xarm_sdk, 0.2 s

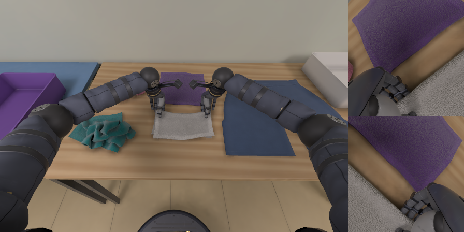R 587 -149 831, -39 0 -92, 91 10 -39, 21, tips 15 28 124, 21 65 126, 4 65 125, -13 65 122, -28 67 109. L 587 61 833, -39 0 -92, -92 10 39, 21, tips 15 -29 125, 21 -64 125, 4 -65 125, -13 -65 122, -28 -66 109. Base. Head 0 52. Camera 126 0 1393, 62 0 -78, 0 -100 0
right.set_servo_cartesian([586.7, -148.6, 830.7, -156.9, -2.1, 95.3])
right.set_gripper_position(189)
right.move_thumb(14.8, 28.4, 124.3)
right.move_index(20.9, 64.7, 125.6)
right.move_middle(3.8, 64.9, 125.0)
right.move_ring(-12.6, 64.5, 121.8)
right.move_little(-27.8, 66.9, 109.0)
left.set_servo_cartesian([587.1, 61.2, 832.7, 157.2, -2.0, -95.1])
left.set_gripper_position(186)
left.move_thumb(14.6, -28.7, 124.6)
left.move_index(21.1, -64.5, 125.4)
left.move_middle(4.3, -64.8, 125.1)
left.move_ring(-12.8, -64.8, 121.7)
left.move_little(-28.1, -66.4, 109.3)
base.move(0.0, 0.0, 0.0)
head.move(-0.1, 51.7)

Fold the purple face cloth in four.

right.set_servo_cartesian([590.0, -148.7, 832.4, -157.4, -2.1, 95.3])
right.set_gripper_position(218)
right.move_thumb(14.6, 26.9, 124.1)
right.move_index(21.0, 66.1, 125.5)
right.move_middle(3.8, 66.1, 124.9)
right.move_ring(-12.6, 67.5, 121.8)
right.move_little(-27.8, 68.9, 109.0)
left.set_servo_cartesian([590.4, 61.2, 834.4, 157.7, -2.0, -95.1])
left.set_gripper_position(213)
left.move_thumb(14.6, -26.7, 124.6)
left.move_index(21.1, -66.5, 125.4)
left.move_middle(4.3, -66.8, 125.1)
left.move_ring(-12.8, -67.8, 121.7)
left.move_little(-27.1, -69.4, 109.3)
head.move(-0.2, 51.6)
